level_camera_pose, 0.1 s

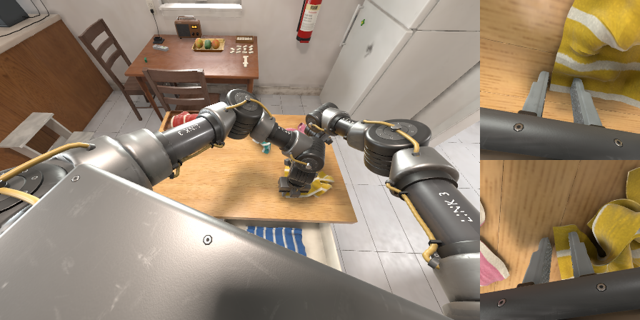R 303 667 414, 3 100 -4, 46 -5 -89, 24. L 211 667 251, 4 100 0, 100 -4 -4, 30. Base. Camera 1520, 0 84 54, 100 0 0
R576667353503600496546495411024 L553667313504600500600496496030 B500500500

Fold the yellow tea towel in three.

R576667353503600494546494411015 L553667313506600500600494496020
